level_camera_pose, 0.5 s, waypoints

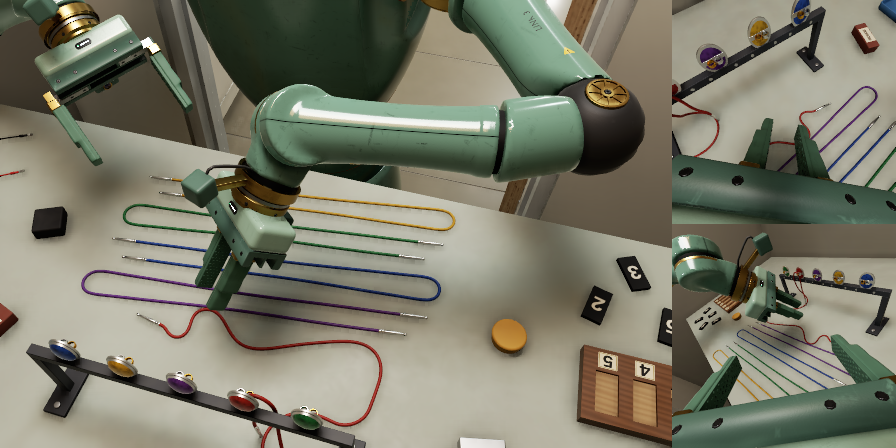R -229 508 511, 58 45 -69, -80 13 -59, 110. L -138 594 346, -47 77 -43, -48 18 86, 28. Camera 699, 0 81 59, 100 0 0
R443627378558545431420513441110 L466648336453577457452518586028

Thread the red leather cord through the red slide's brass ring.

L456659341456581461434500575028
